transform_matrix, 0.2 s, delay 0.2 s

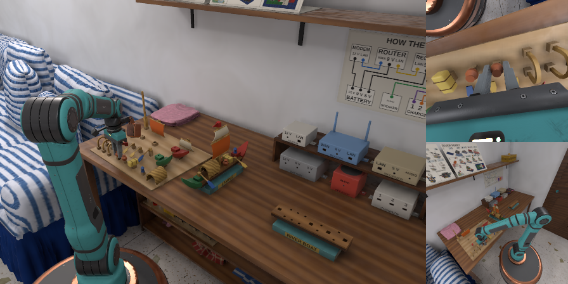R 371 300 817, 0 0 -100, 0 100 0, 24. Base. Camera -299 -938 1609, 63 61 -48, 69 -73 -1
matrix: -1.000 -0.001 0.002 0.371 -0.001 1.000 0.002 0.300 -0.002 0.002 -1.000 0.817; gripper: 0.024
base: 0.000 0.000 0.000

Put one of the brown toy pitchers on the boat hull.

matrix: -1.000 -0.001 0.002 0.371 -0.001 1.000 0.002 0.299 -0.002 0.002 -1.000 0.830; gripper: 0.000
